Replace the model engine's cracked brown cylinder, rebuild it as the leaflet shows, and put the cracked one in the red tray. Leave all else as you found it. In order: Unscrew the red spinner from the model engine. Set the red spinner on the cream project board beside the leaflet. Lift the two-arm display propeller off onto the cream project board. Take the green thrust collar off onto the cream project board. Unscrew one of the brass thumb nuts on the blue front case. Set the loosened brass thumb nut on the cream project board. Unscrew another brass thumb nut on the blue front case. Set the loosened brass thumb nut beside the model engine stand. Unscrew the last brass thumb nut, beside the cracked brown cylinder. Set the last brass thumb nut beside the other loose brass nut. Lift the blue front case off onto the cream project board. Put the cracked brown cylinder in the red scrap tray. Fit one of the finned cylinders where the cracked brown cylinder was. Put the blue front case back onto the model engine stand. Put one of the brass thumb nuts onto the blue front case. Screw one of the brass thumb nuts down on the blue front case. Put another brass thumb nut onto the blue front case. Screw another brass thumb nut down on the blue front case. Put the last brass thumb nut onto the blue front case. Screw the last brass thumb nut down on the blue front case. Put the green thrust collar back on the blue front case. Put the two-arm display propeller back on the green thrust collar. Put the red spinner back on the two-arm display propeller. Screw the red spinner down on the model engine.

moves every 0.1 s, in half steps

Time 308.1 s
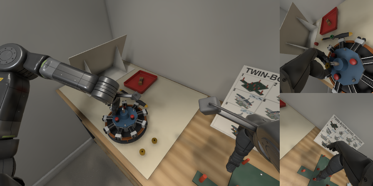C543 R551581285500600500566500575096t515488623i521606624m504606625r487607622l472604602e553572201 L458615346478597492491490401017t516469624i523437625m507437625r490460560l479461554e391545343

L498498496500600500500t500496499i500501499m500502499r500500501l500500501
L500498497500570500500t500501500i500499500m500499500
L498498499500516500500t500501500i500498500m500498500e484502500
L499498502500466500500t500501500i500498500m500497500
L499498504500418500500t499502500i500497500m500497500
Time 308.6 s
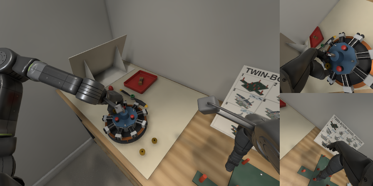C543 R551581286500600500566500575096t515488623i521606624m504606625r487607622l472604602e553572201 L458615346477597501454490412022t516472624i524436625m507435625r490460561l479461555e383548345

L499498504500390500500e584476487
L498498503500376500500t500502499i500499500
L496498502500374500500t499496500i500501501m500503500r500499505l500500504e575488485
L493500502500376500500t499495500i500503501m500505500
L493496502500380500500i500504500
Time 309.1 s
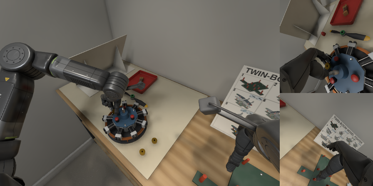C543 R552582285500600500566500575096t515488623i521606624m504606625r487607622l472604602e553572201 L458615347488597480551489415021t515471624i524435626m507435625r490460565l479461558e401545342

L492498501500400500500t501500500i500506500m499500500e532508498
L494498501500432500500t501497499i500502499m500502499
L497498498502486501500t502490498i499503499m500504499r500500498l500500499
L500498497500536500500t501487497i499503499m500505498r500500497l500500497
L501498498500582500500t501489497l501500497
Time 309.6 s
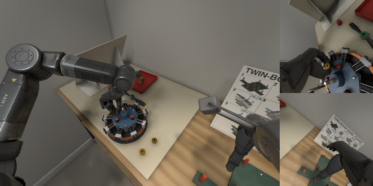C543 R552581286500600500566500575096t515488623i521606624m504606625r487607622l472604602e553572201 L458615346496597477580490441018t516470624i524437625m507436625r490459565l479461558e405545342

L501498498500608500500t500489497i499506499m499505498r500500497e468492502
L501498496500622500500i499505498r500500497l501499498
L501498496500624500500t500488496i499505498m500505498l500500498
L501498496500624500500t500487496i499506498m500506498r500500497l500500498e423512513
L498498496501620498500t500490497i500505499m500505498
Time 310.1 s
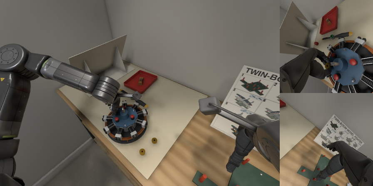C543 R551582285500600500566500575096t515488623i521606624m504606625r487607622l472604602e553572201 L458615346478597491492489401017t516469624i523437625m506437625r491459561l479461554e392546343

L498498496501602498500t500496500i500501500m500501500r500500501l500499500
L497496498500572497500t500501500i500499500m500499500l500500501e438522507
L498498499498518499500t500501500i500498500m500498500
L499498502500464500500t500501500i500498500m500497500
L500500503500418500500t499501500i500497500m500497500
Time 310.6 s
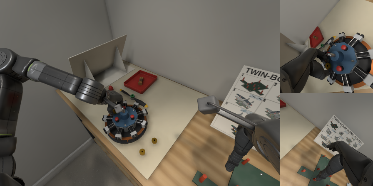C543 R551581286500600500566500575096t515488623i521606624m504606625r487607622l472604602e553572201 L458615346477597501454490412022t516472625i524435625m506435625r491460561l479461555e383548345

L499498504500390500500t499503500i500497500m500497500e584476487
L498498503500378500500
L495498503500376500500t499495500i500503500m500503500r499500505l500500505e575488485
L493498502500374500500t499493500i500505500m500505500
L493496502500380500500i500505500m500505500
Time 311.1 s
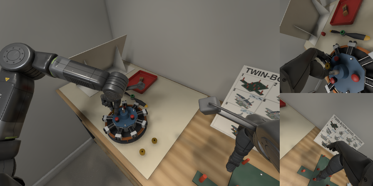C543 R552582285500600500566500575096t515488623i521606624m504606625r487607622l472604602e553572201 L458615346488597480551489415021t515471625i524435626m506435625r490460565l479461559e401545342

L494498501500400500500t500499499i500506500m500502500r500500501
L494500501500428500500t502493498i499503499m500502499r500500499e520504498
L496498499500460500500t502487496i499505498m500504498r500500497l500500497
Lt503485496m500505498l501500497
Li499506498r500500497
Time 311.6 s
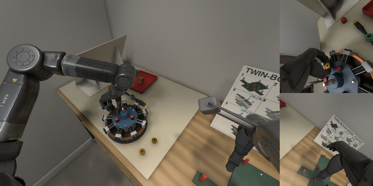C543 R551581285500600500566500575096t515488623i521606624m504606625r487607622l472604602e553572201 L458615347500597477589490455017t515469624i524437625m506437625r490460564l479461558e405546342

Lm500505498r500500497l501499497
hold
L497498500500500500500t502486496i498507498m500506498r500500497l500500498
L497498500500504500500r500499497l500500498
L498498499500524500500t502485496l500500498
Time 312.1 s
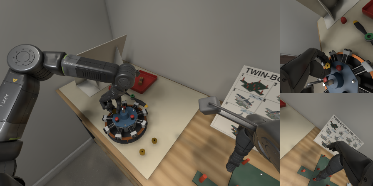C543 R551581285500600500566500575096t515488623i521606624m504606625r487607622l472604602e553572201 L458615347499597477588490454017t515469624i524437625m506437625r490460560l479460554e405546342

L500498500500550500500r500499497l500499498
L501498498500584500500l500499498
L501498498501608498500t500488496i499506498m500504498r500499498e469492501
L502498497501620498500t500486496i499507498m500505498l500499499
L502498497500624500500r500499499
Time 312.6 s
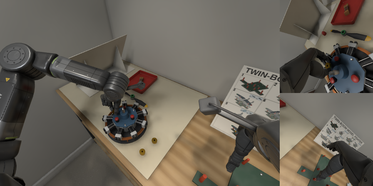C543 R552582285500600500566500575096t515488623i521606624m504606625r487607622l472604602e553572201 L458615346486597482544490411017t515469625i524437625m506437625r490458557l478459551e399545342

L501498496500624500500t501485496r500499499e425514515
L498498496500622500500t501489497i499505499m500504498
L498498496500600500500t500496499i500501500m500501500e422524512
L498498499500568500500t500501500i500499500m500499500r500501500
L500498500500516500500i500499500m500498500
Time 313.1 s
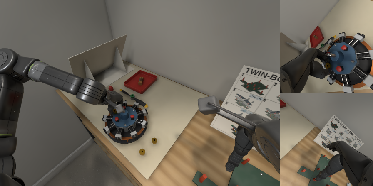C543 R551581286500600500566500575096t515488623i521606624m504606625r487607622l472604602e553572201 L458615346477597503446490416019t516470625i524436626m506437625r490458556l478458551e381550345

L499498502498464499500t499501500i500498500m500498500
L499500502498418499500t499501500i500497500m500497500e564474490
L499500504500390500500t500503500i500496500m500496500
L498498503502378501500t501503499i500498500m500497500e588478483
L495498503502376501500t501497499i500504500m500503500r500502510l501503509
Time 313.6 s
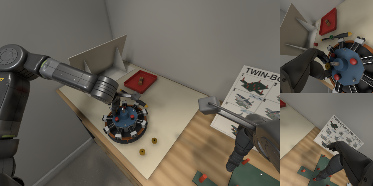C543 R551582285500600500566500575096t515488623i521606624m504606625r487607622l472604602e553572201 L458616346481597487511489401027t515474625i524432626m506432625r490458556l478458551e395546343

L493496502500376500500t500498500i500506500m500505500
L493498502500380500500t500499500i500506500m500505500e548504494
L493498499500400500500t500501500i500506500m500505500
L496498499500430500500i500501500m500502500
L497500498499484502500t500494499i499503499m500503499r500499500l500500499
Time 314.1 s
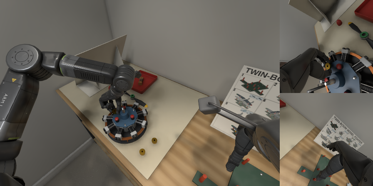C543 R551581286500600500566500575096t515488623i521606624m504606625r487607622l472604602e553572201 L458615347498597477585489449020t515473624i525439626m506437626r490460566l479461560e405546342

L500500497499536502500t501488497i498505497m500505497r500500498l500500497
L502498497500582500500t501485496i498507497m500507497r500500497l501500497
L504498495501610498500m500506497r500500497e466490501
L502498494501622498500i499508498r500500497l501499497
L502496494500626500500t499488497r500500497e434500509
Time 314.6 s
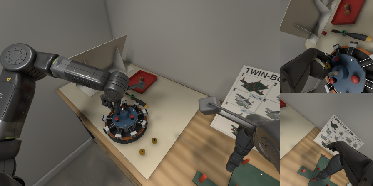C543 R551581285500600500566500575096t515488623i521606624m504606625r487607622l472604602e553572201 L458615347486597482545490411017t516470624i524439625m506437625r490460563l479461557e399545343

L502498494500626500500r500500497l500500498
L499498494500622500500t499491497i499506498m500505498l500500499e413518513
L498496493501600498500t500497499i500501499m500502499r500500501l500500501
L498496496501570498500t501500500i500499500m500499500
L498498499500516500500t500501500i500498500m500498500
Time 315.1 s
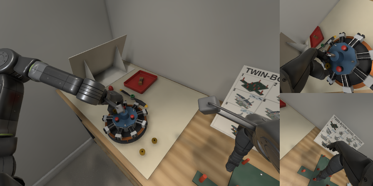C543 R551581286500600500566500575096t515488623i521606624m504606625r487607622l472604602e553572201 L458615346477597503446490416019t517471624i524438625m506437625r491460561l479461555e381550345

L499498502498466499500t500502500i500498500m500498500
L500498503498418499500t499502500i500497500m500497500e564476490
L499498504500392500500t500503500i500497500m500497500
L498498503502378501500t500502500e586478484
L495498503500374500500t499497500i499503500m500503500r499500505l500500504
